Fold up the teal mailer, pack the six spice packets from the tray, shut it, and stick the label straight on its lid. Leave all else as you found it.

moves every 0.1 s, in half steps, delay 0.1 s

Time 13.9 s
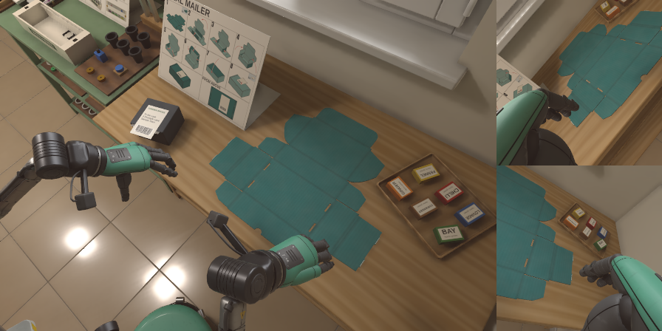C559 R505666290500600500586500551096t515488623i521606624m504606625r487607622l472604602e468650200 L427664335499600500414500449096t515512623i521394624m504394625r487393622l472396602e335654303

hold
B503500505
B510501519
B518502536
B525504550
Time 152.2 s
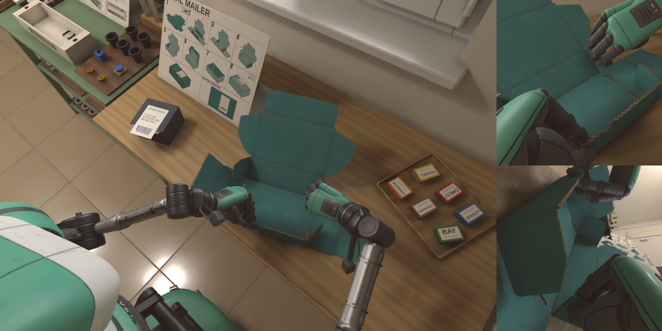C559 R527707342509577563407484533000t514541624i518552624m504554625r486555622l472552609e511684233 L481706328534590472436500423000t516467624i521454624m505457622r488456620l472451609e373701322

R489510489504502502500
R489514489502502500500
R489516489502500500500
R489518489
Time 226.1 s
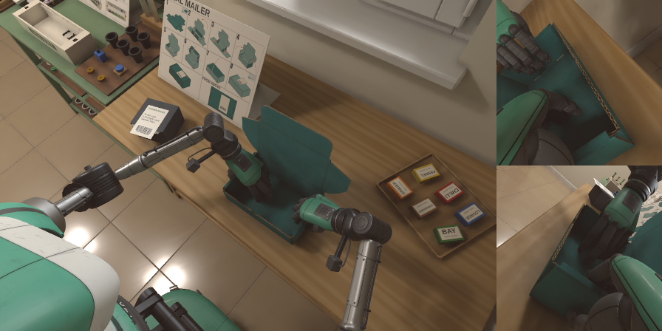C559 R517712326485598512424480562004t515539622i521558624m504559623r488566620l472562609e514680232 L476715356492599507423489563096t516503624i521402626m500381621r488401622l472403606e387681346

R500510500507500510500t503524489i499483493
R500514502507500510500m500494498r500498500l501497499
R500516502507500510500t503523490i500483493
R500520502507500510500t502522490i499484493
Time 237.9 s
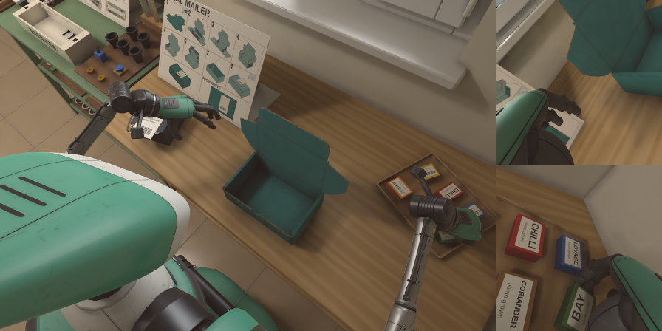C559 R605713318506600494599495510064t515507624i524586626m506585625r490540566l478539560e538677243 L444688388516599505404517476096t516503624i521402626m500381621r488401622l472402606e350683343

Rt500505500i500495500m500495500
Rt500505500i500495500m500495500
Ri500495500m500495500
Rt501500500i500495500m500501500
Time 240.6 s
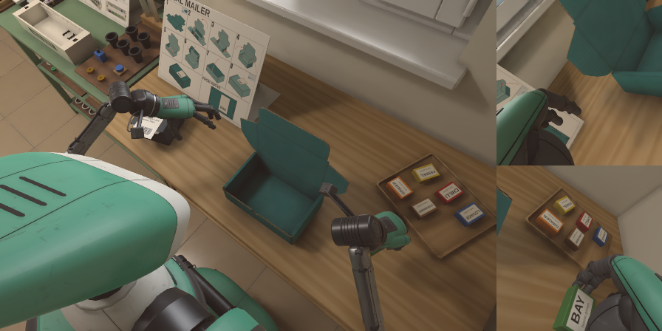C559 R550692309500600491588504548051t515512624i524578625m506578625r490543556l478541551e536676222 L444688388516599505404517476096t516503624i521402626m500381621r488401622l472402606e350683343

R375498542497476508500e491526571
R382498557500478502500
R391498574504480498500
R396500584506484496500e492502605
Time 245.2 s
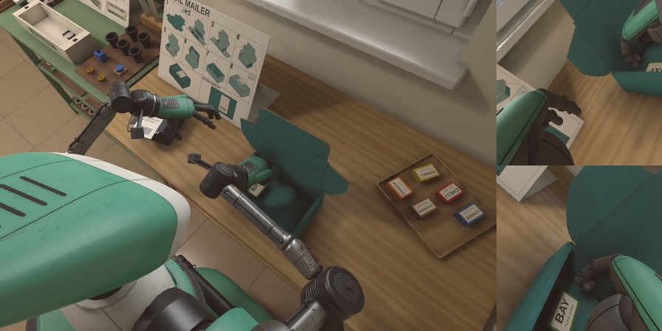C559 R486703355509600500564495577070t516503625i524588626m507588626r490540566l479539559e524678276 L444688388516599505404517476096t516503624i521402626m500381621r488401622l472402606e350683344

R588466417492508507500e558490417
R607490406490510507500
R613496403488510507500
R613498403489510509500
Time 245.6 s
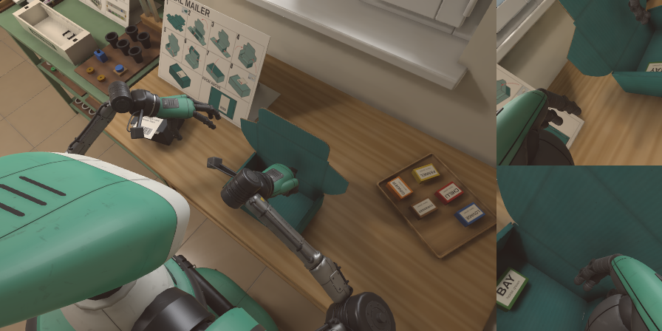C559 R503692338505600496567500574068t515505625i524588626m507588626r490540566l479539559e535674261 L444688388516599505404517476096t516503624i521402626m500381621r488401622l472402606e350683343

R613498407490510507500e538460361
R618500421494512504500e526448372
R624500441496514500500e516446391
R632502466502518496500
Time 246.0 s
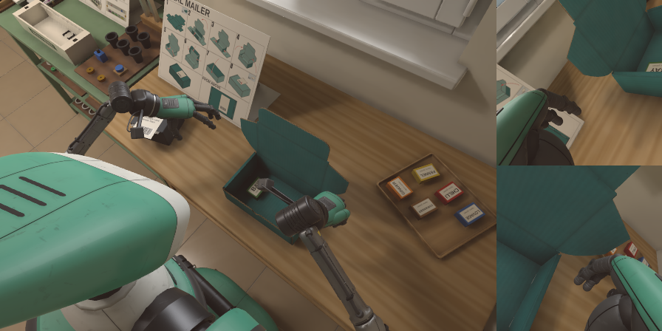C559 R527692319499600490573507568068t515505625i524588626m507588626r490540566l479539559e543667231 L444688388516599505404517476096t516503624i521402626m500381621r488401622l472402606e350683343

R640502491507522491500
R640506516507522489500
R635508534505520490500
R629512557505518492500
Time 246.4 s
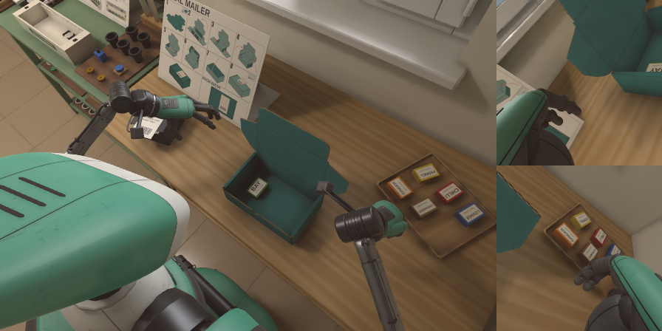C559 R557693315502600493582502557068t515505625i524588626m507588626r490540566l479539559e544660221 L444688388516599505404517476096t516503624i521402626m500381621r488401622l472402606e350683343

R624516573505516492500
R618516581503514492500e503512596
R610514576504512494500e501502596
R568508547504508494500e499500560
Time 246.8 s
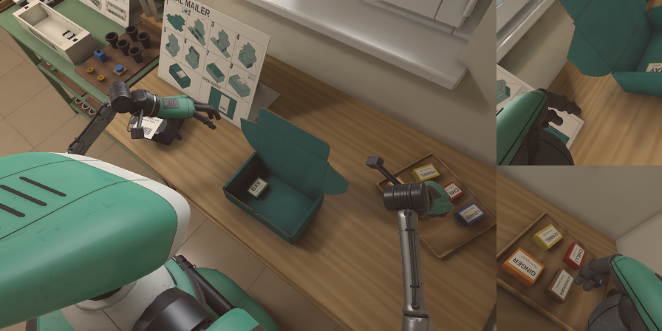C559 R585696329505600495588497547068t515505625i524588626m507588626r490540566l479539559e545664237 L444688388516599505404517476096t516503624i521402626m500381621r488401622l472402606e350683343

R521504518
hold
hold
hold
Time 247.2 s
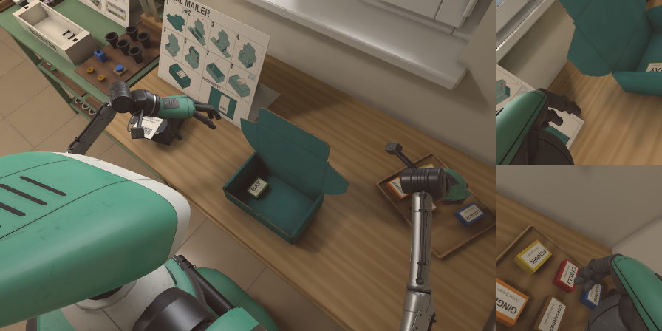C559 R594697335508600496590495543068t515505625i524588626m507588626r490540566l479539559e545664245 L444688388516599505404517476096t516503624i521402626m500381621r488401622l472402606e350683343

hold
hold
R498500502
hold
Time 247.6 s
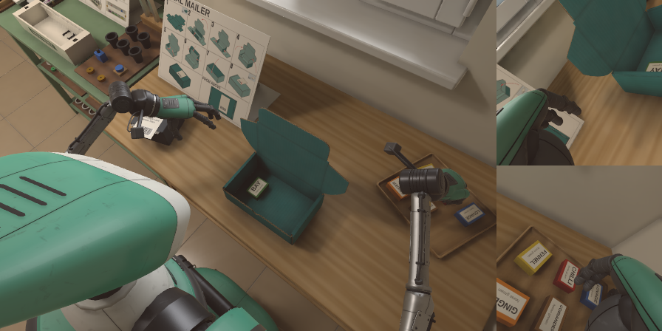C559 R594697335508600496590494544068t515505625i524588626m507588626r490540566l479539559e545664245 L444688388516599505404517476096t516503624i521402626m500381621r488401622l472402606e350683343

hold
hold
R502528500t500502500m500499500
R504556500498502502500t500507500i499497500m500496499r500500498l500500499
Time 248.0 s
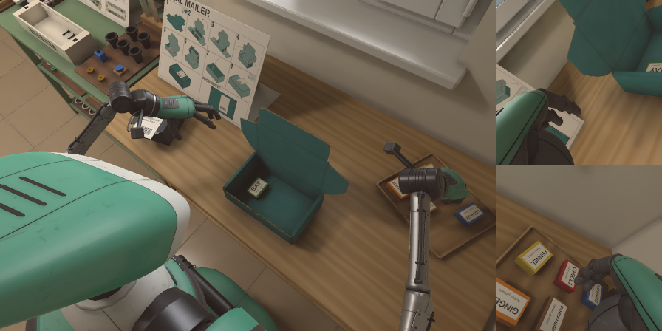C559 R594698336508600497590494544068t515505625i524588626m507588626r490540566l479539559e545664245 L444688388516599505404517476096t516503624i521402626m500381621r488401622l472402606e350683343

R502560500t500501500i499500500m500499500r500500499l500500501
R502548500t500499500m500501500l500500501
R500540498i500501500r500500501l500500501
R500534498t500498500
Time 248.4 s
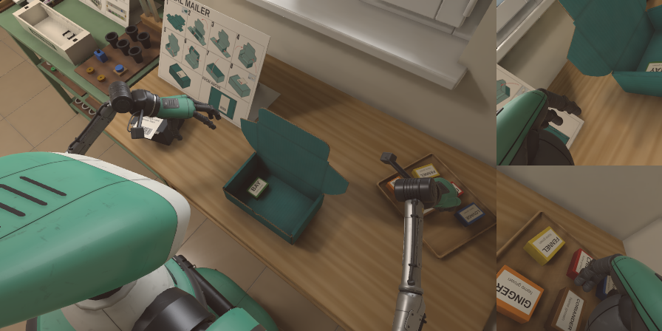C559 R594710336507600495590496543065t515507625i523588626m507587625r490540565l479539560e543668246 L444688388516599505404517476096t516503624i521402626m500381621r488401622l472402606e350683343

R500520500
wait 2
Rt501502500i500498500m500497500
Rt501504500i500496500m500495500
hold
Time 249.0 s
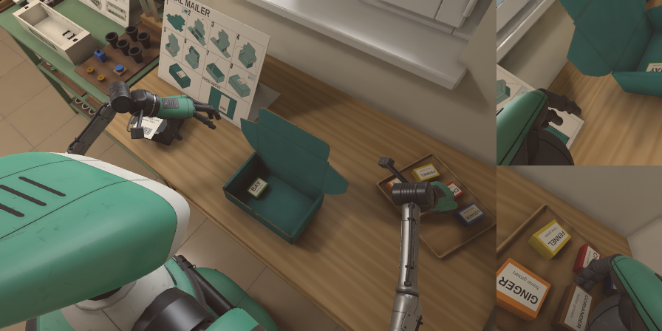C559 R594713335507600495590496543066t514506625i523587626m507587625r490540566l478539560e542669246 L444688388516599505404517476096t516503624i521402626m500381621r488401622l472402606e350683343

Rt501504500i501496500m500495500
Rt500504500i501496500m500495500
Rt500504500i500495500m500495500
Rt500505500i500495500m500495500
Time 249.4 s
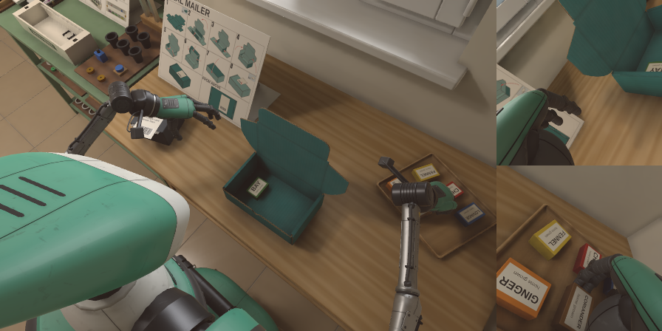C559 R594713335507600495590496543057t515509624i524582626m507581625r490540566l478539560e542669246 L444688388516599505404517476096t516503624i521402626m500381621r488401622l472402606e350683343

Rt501500500i500495500m500499500
Ri500495500
Rt501504500i500499500m500498500l500500499
Rt501510500i499498500m500495499r500501498l501500498
Rt501514499i499496499m500494498r500500497l501500497
hold
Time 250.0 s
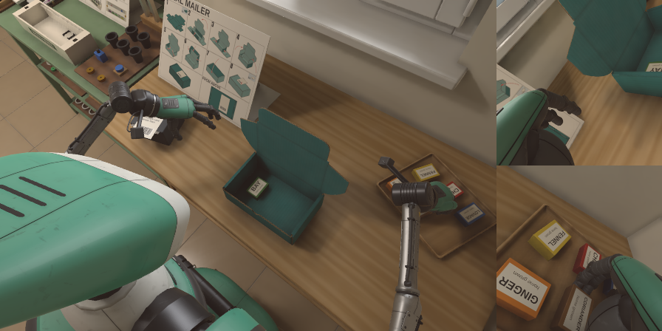C559 R594713335507600495590496543052t515510625i524578626m507578626r490540565l479539559e542669246 L444688388516599505404517476096t516503624i521402626m500381621r488401622l472402606e350683343

R500502500t500513499i500494499m499493499r500500497l501500497
Rr500500497
Rl501500498
Rr500500497l500500498
hold
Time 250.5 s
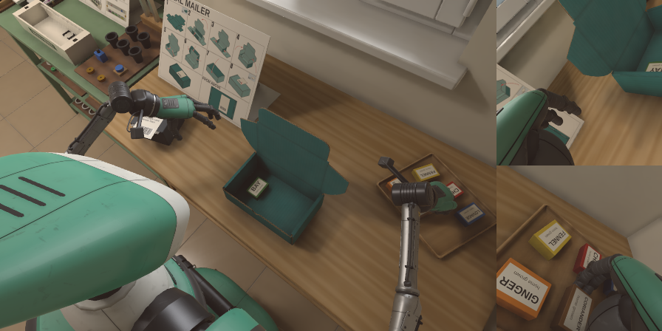C559 R594713336507600495590496543051t515511624i524577625m506577626r490540561l479539555e542669246 L444688388516599505404517476096t516503624i521402626m500381621r488401622l472402606e350683343

R500496500r500501497l500500498
R500464498
R496430496r500501498l500501498
R470420480500496500500e516474471
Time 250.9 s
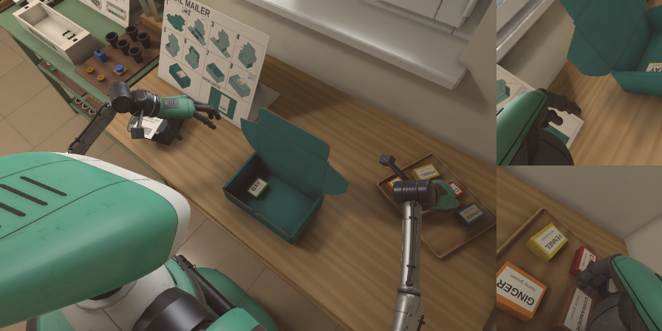C559 R594708335507600495590496543051t515511624i524577625m506577626r490541558l479539553e543669245 L444688388516599505404517476096t516503624i521402626m500381621r488401622l472402606e350683343

R439434460498492502500e514478445
R411454440498490504500m500494498r499501499l500501499e506484425
R392470430496488506500e500484416
R382478429496486506500
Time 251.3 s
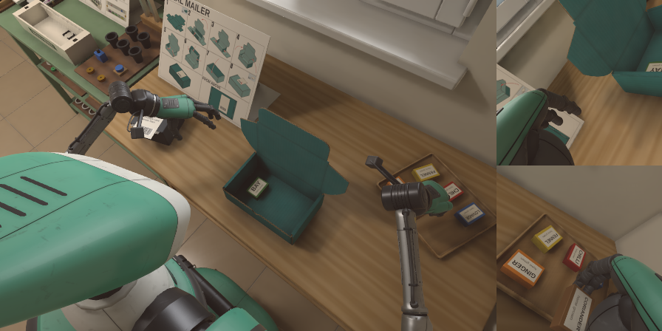C559 R579696326506600496588496548051t515511624i524577625m506577625r490541557l478541551e545664235 L444688388516599505404517476096t516503624i521402626m500381621r488401622l472402606e350683344

R379482435494486506500r500502499l500501500
R372488457493482509500
R366492484491480513500
R364496500491478513500
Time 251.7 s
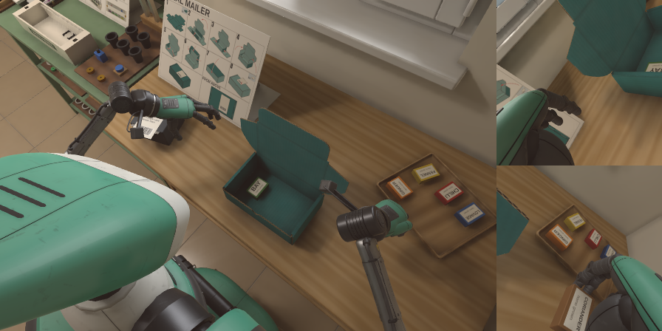C559 R552692315503600493581502558051t515511624i524577625m506577625r490543556l478542551e544661221 L444688388516599505404517476096t516503624i521402626m500381621r488401622l472402606e350683343

R367496512493478511500e498528554
R375496540498482504500e494538587
R383498569504484498500e487546617
R388498587508486493500e476542630
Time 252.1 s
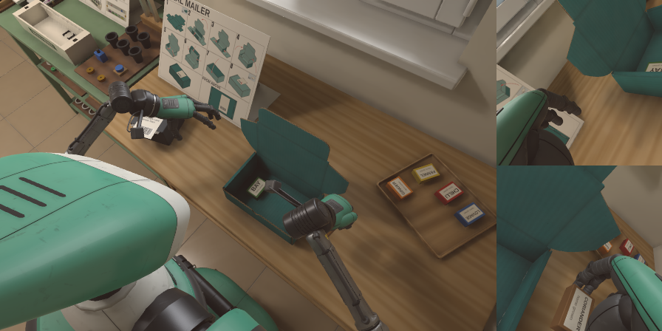C559 R524691321500600491572507569051t515511624i524577625m506577625r490543556l478542551e543667232 L444688388516599505404517476096t516503624i521402626m500381621r488401622l472402606e350683344

R392500590509488491500e464530631
R392498590509488491500e455518626
R400498582510490493500e452510610
R438498551508494495500
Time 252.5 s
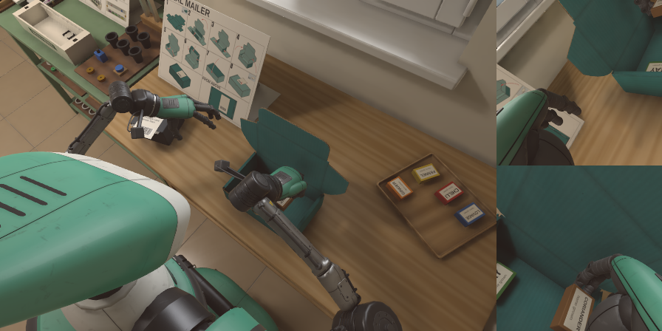C559 R501691341507600497565498576051t515511624i524577625m506577625r490543556l478542551e536674260 L444688388516599505404517476096t516503624i521402626m500381621r488401622l472402606e350683344

R479500518
hold
hold
hold
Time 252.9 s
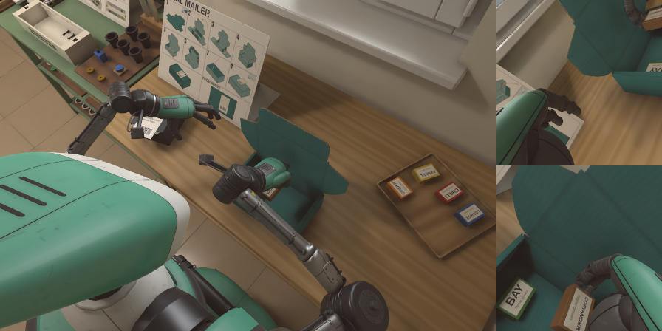C559 R496691345509600499564495577051t515511624i524577625m506577625r490543556l478542551e532674269 L444688388516599505404517476096t516503624i521402626m500381621r488401622l472402606e350683344

hold
hold
R502498498
hold
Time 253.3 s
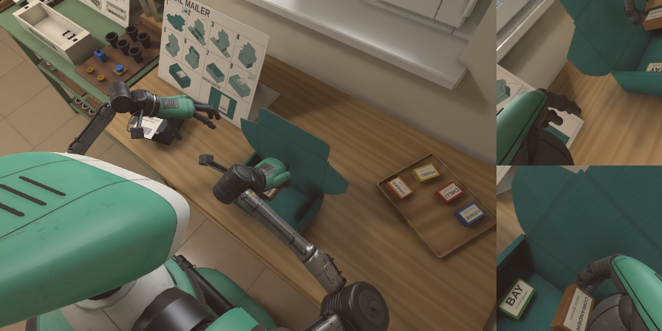C559 R496691345508600499564495577051t515511624i524577625m506577625r490543556l478542551e532674269 L444688388516599505404517476096t516503624i521402626m500381621r488401622l472402606e350683343

hold
hold
R495534514
R492570527
R494584521
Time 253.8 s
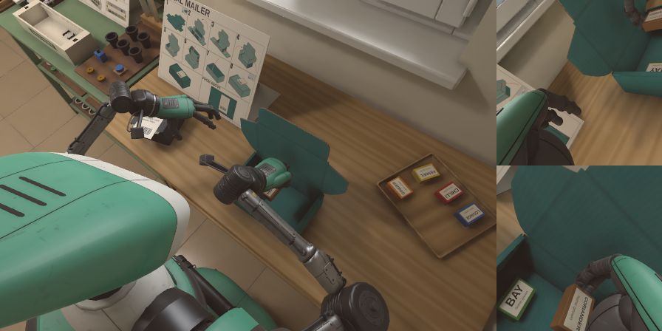C559 R496694346508600499564495577051t515511624i524577625m506577625r490543556l478542551e531675268 L444688388516599505404517476096t516503624i521402626m500381621r488401622l472402606e350683344

R499582508
R500566500
R500546498e499508486
R500522498
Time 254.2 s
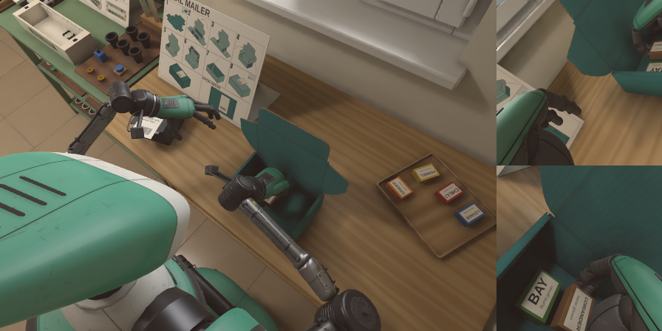C559 R495711349508600499564495577051t515511624i524577625m506577625r490543556l478542551e529680265 L444688388516599505404517476096t516503624i521402626m500381621r488401622l472402606e350683344

R500506500
hold
hold
Rt500510499i499496499m500495499
Rt500503500i500498500m500498500
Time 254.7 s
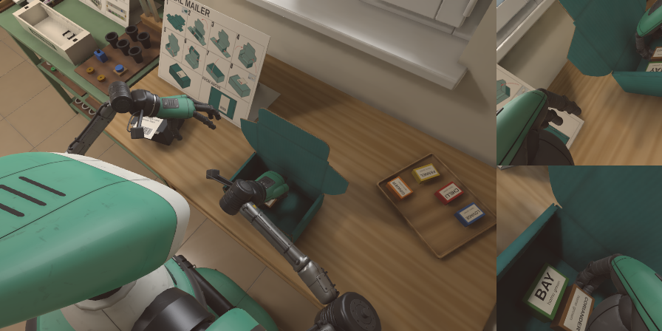C559 R495714349508600499564495577051t514511624i524577625m506577625r490543556l478542551e529681264 L444688388516599505404517476096t516503624i521402626m500381621r488401622l472402606e350683343

Rt500499500i500501500m500501500
Rt500499500i500502500
Rt500498500i500502500m500502500
Rt500498500i500503500m500503500
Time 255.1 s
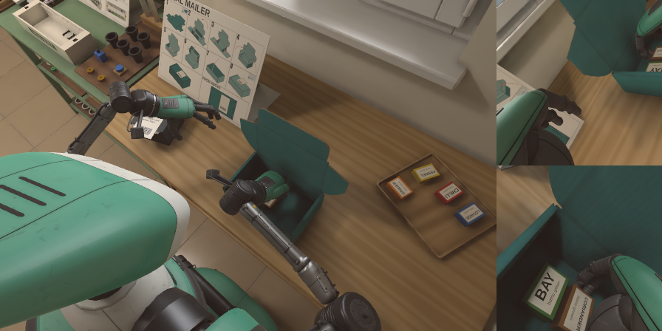C559 R495714349508600499564495577054t514509624i524579625m506579625r490543556l478542551e529681264 L444688388516599505404517476096t516503624i521402626m500381621r488401622l472402606e350683343

Rt500495500i500507500m500507500r500499501l500499501
Ri500507500m500508500r500499502l500500503
Rt501499500r500498506l501498505
Rr500499504l501499503
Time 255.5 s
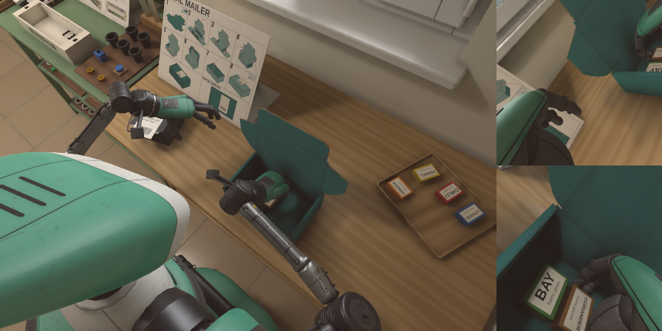C559 R495714349508600499564495577065t514505624i524585625m506585625r490542557l478541552e529681264 L444688388516599505404517476096t516503624i521402626m500381621r488401622l472402606e350683343

Ri500501500r500499507l501498505
Rt500501500r500499505
Rr500499503
Rr500500502l500500501
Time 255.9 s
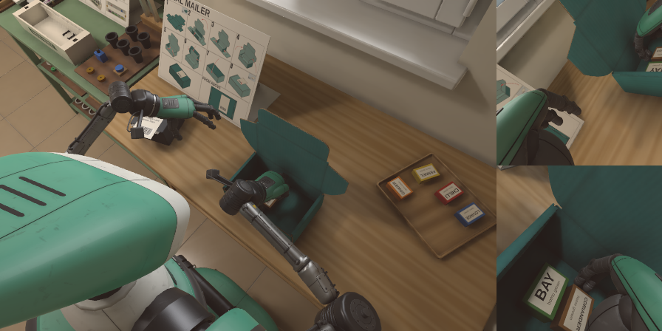C559 R495714349508600499564495577066t515506624i524587625m506588625r490541564l479539558e529681264 L444688388516599505404517476096t516503624i521402626m500381621r488401622l472402606e350683343

Rr500500501l500500501
R500496500t500499500i500501500m500501500
R500470500
R502438496
R510410479
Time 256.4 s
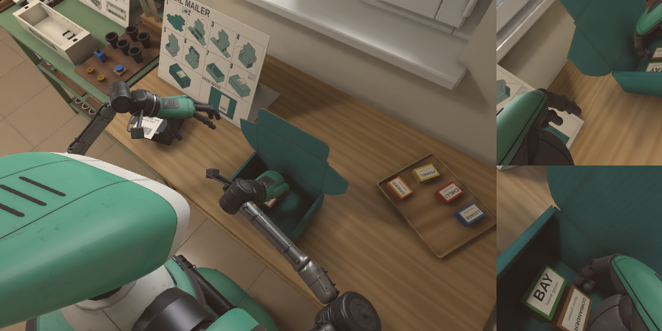C559 R495711349508600499564495577067t515506624i524588625m506588625r490540566l478539560e529680265 L444688388516599505404517476096t516503624i521402626m500381621r488401622l472402606e350683343

R527400460498502502500e530468494
R561428433494506504500e545470453
R592466413490508507500e549478406
R607490404487510509500e545476376
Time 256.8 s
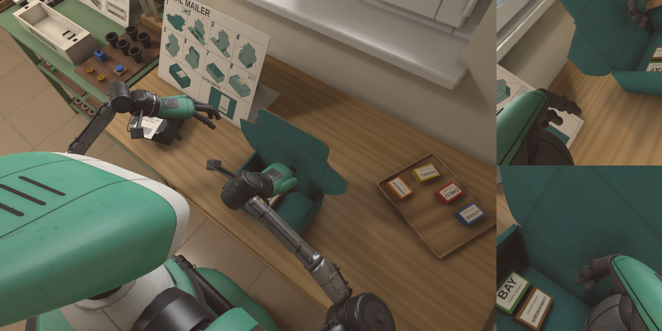C559 R502693340507600498565497576068t515505624i524588625m506588625r490540566l478539560e535674261 L444688389516599505404517476096t516503624i521402626m500381621r488401622l472402606e350683343

R613496403487512511500e538464365
R618498409491512509500
R620500419492512505500
R630500436498514500500
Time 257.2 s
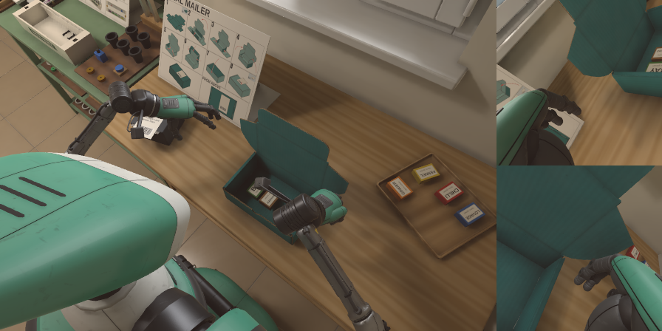C559 R526692320499600490571507570068t515505624i524588625m506588625r490540566l478539560e543667233 L444688388516599505404517476096t516503624i521402626m500381621r488401622l472402606e350683343

R637502450502514496500
R641502455504514494500
R641502461505514492500
R639504476505514492500
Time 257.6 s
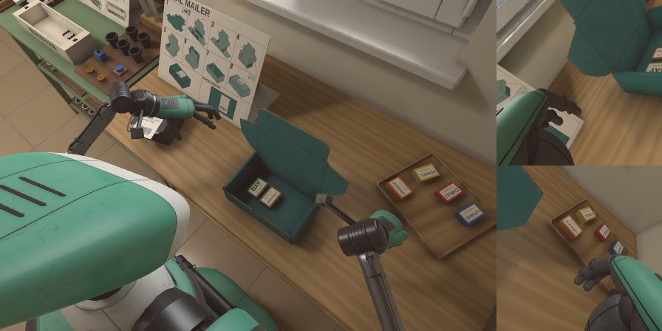C559 R555692307500600491578506562068t515505624i524588625m506588625r490540566l478539560e543654212 L444688388516599505404517476096t516503624i521402626m500381621r488401622l472402606e350683343

R636506496505514492500e504496506
R631508532506512494500
R625512565504510494500
R620514581504510494500
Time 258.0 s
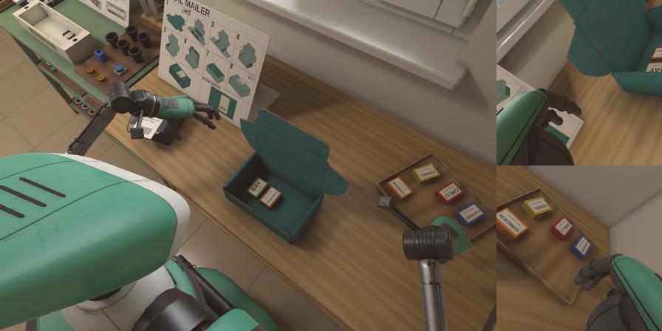C559 R585693306504600494584500555068t515505624i524588625m506588625r490540566l478539560e544654213 L444688388516599505404517476096t516503624i521402626m500381621r488401622l472402606e350683344

R619514585502510494500
R610512580502508494500
R600510573504508494500
R572506555502506494500
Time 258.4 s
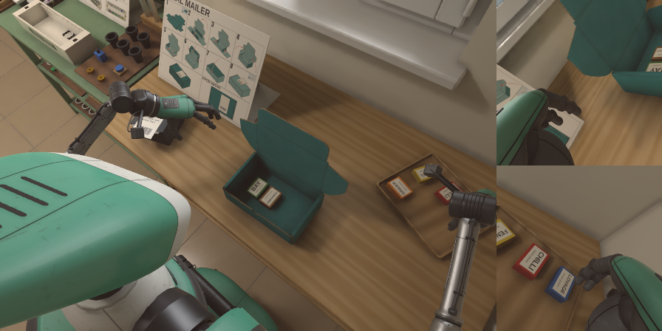C559 R612696323505600495587498549068t515505624i524588625m506588625r490540566l478539560e546661239 L444688388516599505404517476096t516503624i521402626m500381621r488401622l472402606e350683344

R530502530
hold
R496498504502500496500
hold
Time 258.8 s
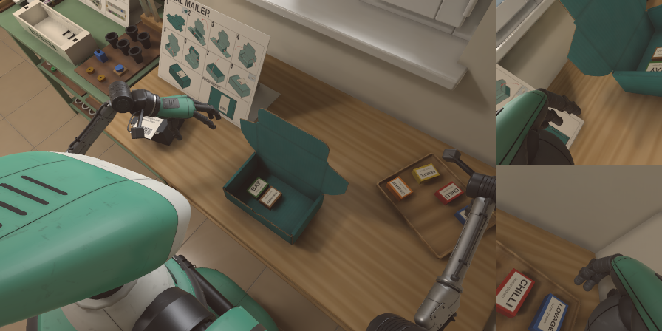C559 R621697329507600495589496546068t515505624i524588625m506588625r490540566l478539560e546659252 L444688388516599505404517476096t516503624i521402626m500381621r488401622l472402606e350683344

hold
R500500502
R500504500t500501500i500499500m500499500
R498528502
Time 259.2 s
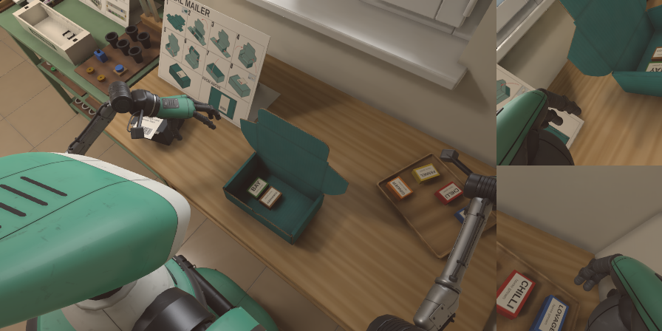C559 R621697330508600496589495546068t515505624i524588625m506588625r490540566l478539560e546659252 L444688388516599505404517476096t516503624i521402626m500381621r488401622l472402606e350683344

R498552502
R500556502e494512502
R500550500
R500540500i500501500
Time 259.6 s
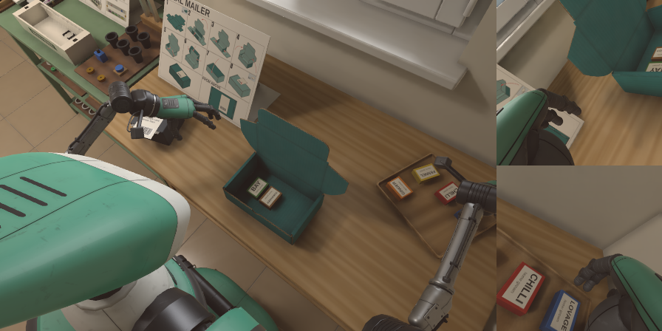C559 R621706330508600496588495546066t515506624i524587625m506588625r490540566l478539560e545662252 L444688388516599505404517476096t516503624i521402626m500381621r488401622l472402606e350683344

R500534500
R498520500
hold
hold
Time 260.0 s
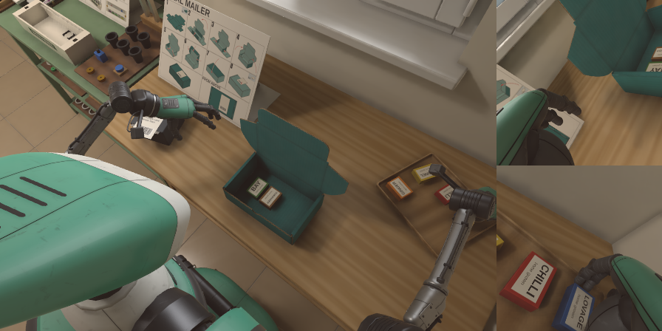C559 R621713330508600496589495546066t515506624i524588625m506588625r490540566l478539560e544664253 L444688388516599505404517476096t516503624i521402626m500381621r488401622l472402606e350683344

Rt500499500
Rt500502500i500497500m500497500
Rt500505500i500495500m500495500
Ri500495500m500495500
Rt500505500i500495500m500495500
Rt500504500i500495500m500495500
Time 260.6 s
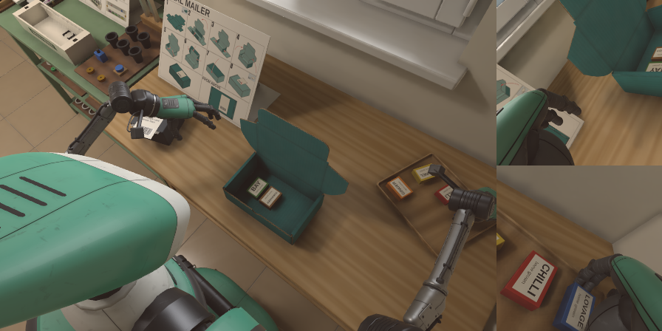C559 R621713330508600496589495546059t515509624i524584625m506583625r490540566l478539560e544664253 L444688388516599505404517476096t516503624i521402626m500381621r488401622l472402606e350683344

Rt500504500i500495500m500495500
Rt500499500i500495500m500495500
Rt500502500i500499500m500499500
Rt500507500i500498500m500498499r500500499l501500499
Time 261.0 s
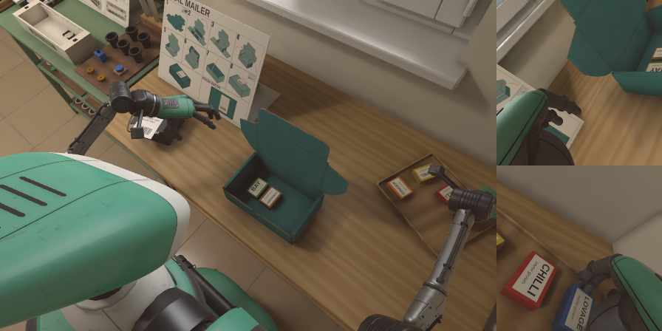C559 R621713330508600496589495546053t515511624i524579625m506579626r490540566l478539560e544664253 L444688388516599505404517476096t516503624i521402626m500381621r488401622l472402606e350683344

Rt501513499i499497500m500497499r500500497l501500497
Rt501514499m500495499
Ri499494499m500494499r500500497l501500497
Ri500493499m500493499r500500497l501500497
hold
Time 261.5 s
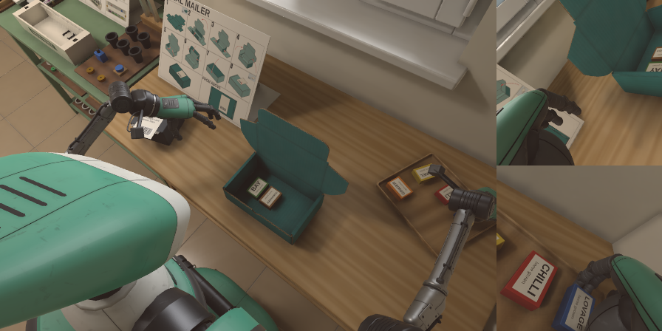C559 R621713330508600496589495546051t515513624i523579626m506579625r490540563l479539557e544664253 L444688388516599505404517476096t516503624i521402626m500381621r488401622l472402606e350683344

Rt501512499r500500497l500500498
Rr500500497l500500498
R500494500
R500466500
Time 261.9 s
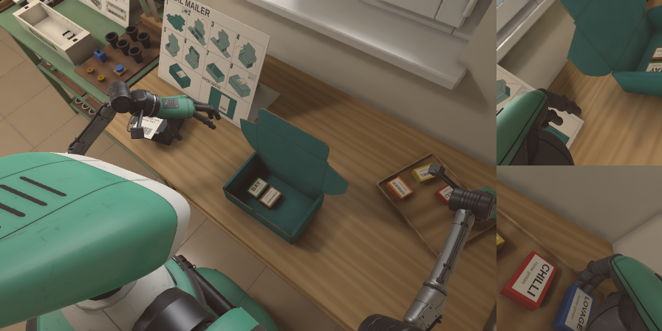C559 R621713330508600496589495546051t515512624i524579625m507579625r490540559l479539553e544664253 L444688388516599505404517476096t516503624i521402626m500381621r488401622l472402606e350683344

R498436496r500501498l500501499
R477426484
R451434468500498502500
R422456448498494502500r499501499l500501499e507496405
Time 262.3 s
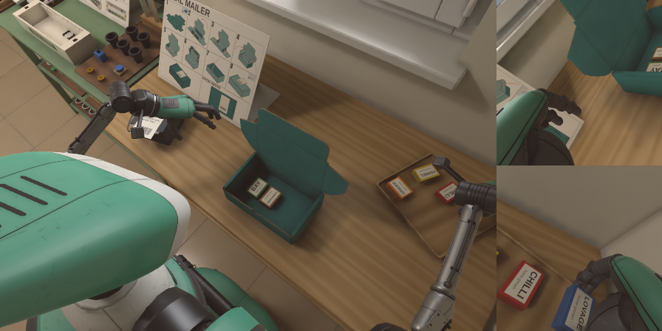C559 R618701328508600496588495546051t515512624i524579625m507579626r490541557l479540552e545662249 L444688389516599505404517476096t516503624i521402626m500381621r488401622l472402606e350683344

R403476433498492504500e502492388
R392486428496492506500
R390488428496490506500r500502499l500501499
R392486430496490506500
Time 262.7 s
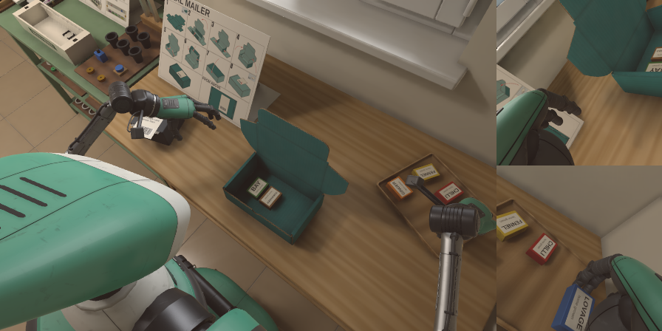C559 R597695314507600496586496551051t515512624i524579625m507579626r490542557l478541551e545660226 L444688388516599505404517476096t516503624i521402626m500381621r488401622l472402606e350683344

R391488436496492506500
R385490463496490506500
R381494493495488508500
R379496517495488508500
